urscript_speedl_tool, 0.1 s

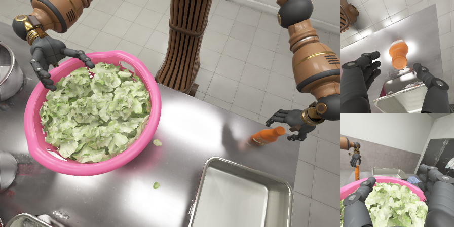R -268 410 279, 72 -4 -70, -67 -31 -67, 100, tips 0 -60 145, 23 57 147, 0 58 147, -23 57 147. L 482 674 193, 0 100 0, 64 0 -77, 75, tips 0 47 145, 23 -46 147, 0 -46 147, -23 -46 147. Camera 888, 3 93 36, 100 -3 0

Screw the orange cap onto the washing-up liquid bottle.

speedl(in_tool([0.002, -0.003, -0.001, 0.00, 0.00, 0.00]), a=5) # right
rq_move(53) # right
set_thumb([0.000, 0.000, 0.000]) # right
set_index([0.000, 0.000, 0.000]) # right
set_middle([0.000, 0.000, 0.000]) # right
set_ring([0.000, 0.000, 0.000]) # right
speedl(in_tool([-0.053, -0.091, -0.110, 0.00, 0.00, 0.00]), a=5) # left
rq_move(93) # left
set_thumb([0.000, 0.000, 0.000]) # left
set_index([0.000, 0.000, 0.000]) # left
set_middle([0.000, 0.000, 0.000]) # left
set_ring([0.000, 0.000, 0.000]) # left
